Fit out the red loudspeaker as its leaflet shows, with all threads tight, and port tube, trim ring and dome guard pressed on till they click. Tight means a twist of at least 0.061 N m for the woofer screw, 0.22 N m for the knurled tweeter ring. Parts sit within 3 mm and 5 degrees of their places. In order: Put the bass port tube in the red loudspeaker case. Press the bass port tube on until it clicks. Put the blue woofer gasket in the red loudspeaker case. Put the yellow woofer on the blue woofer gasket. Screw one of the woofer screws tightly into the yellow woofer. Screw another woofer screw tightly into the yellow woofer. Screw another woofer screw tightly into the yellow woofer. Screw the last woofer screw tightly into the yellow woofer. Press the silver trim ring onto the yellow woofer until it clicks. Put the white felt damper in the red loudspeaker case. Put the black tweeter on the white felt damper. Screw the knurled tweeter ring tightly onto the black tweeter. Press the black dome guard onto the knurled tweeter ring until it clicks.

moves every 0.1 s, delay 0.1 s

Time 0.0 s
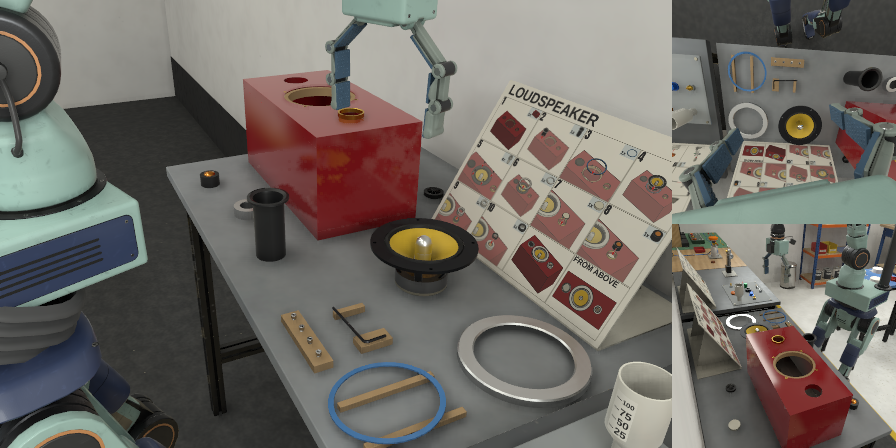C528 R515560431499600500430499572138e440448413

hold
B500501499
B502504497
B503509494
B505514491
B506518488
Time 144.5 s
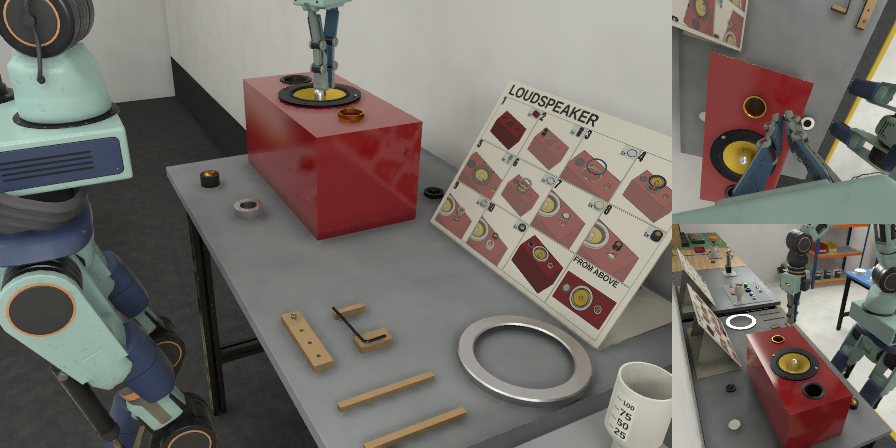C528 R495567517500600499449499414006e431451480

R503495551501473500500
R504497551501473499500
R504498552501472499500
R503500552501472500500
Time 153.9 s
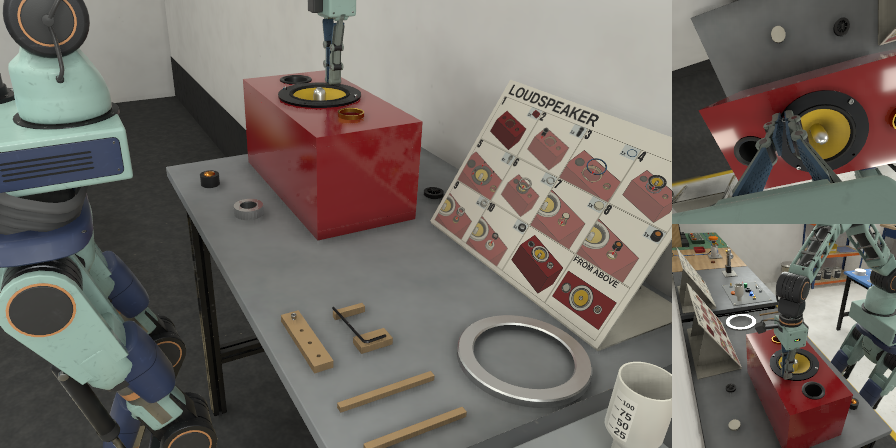C528 R499581575499600499542500409007e459475506

R500499500500524500500
R500499500500546499500
R500499500500556499500
R500499500500557499500
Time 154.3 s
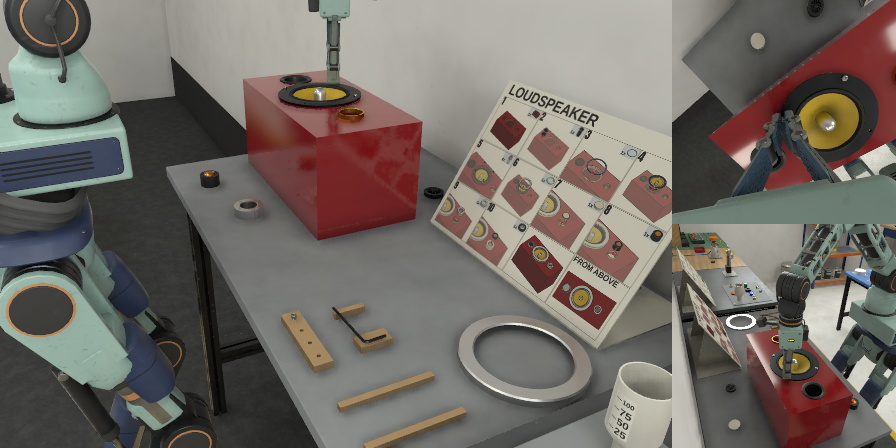C528 R499581575499600500497500400007e456474508

R500499500500558500500
R500499500500559500500
R500499500500558500500
R500499500499558499500
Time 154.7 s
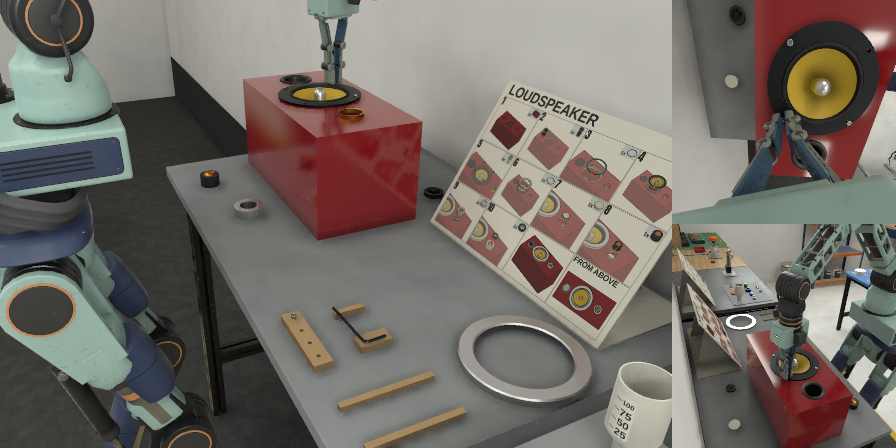C528 R499581575499600500422499438007e452472512

R500499500499559499500
R500499499500558500500
R500499499500557500500
R500499499500557500500
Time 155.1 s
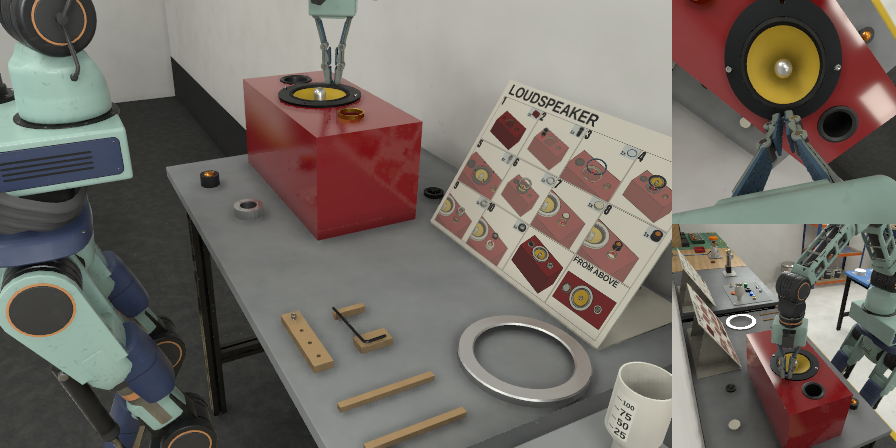C528 R499581575499600500402499521007e447471517

R500499499500558499500
R500499499499558499500
R500499499499559500500e486502515
R500499499500559500500
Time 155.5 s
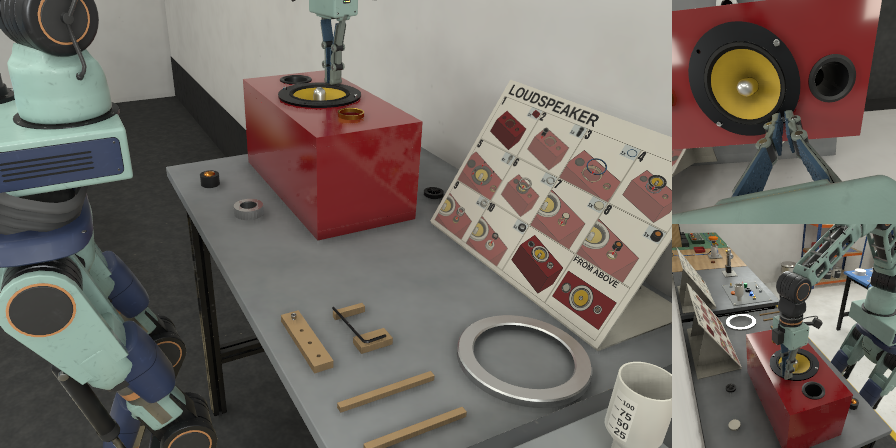C528 R499581575499600500453500588007e442471521

R500499499500558499500
R500499499499558499500
R500499499499558500500
R500499499500559500500
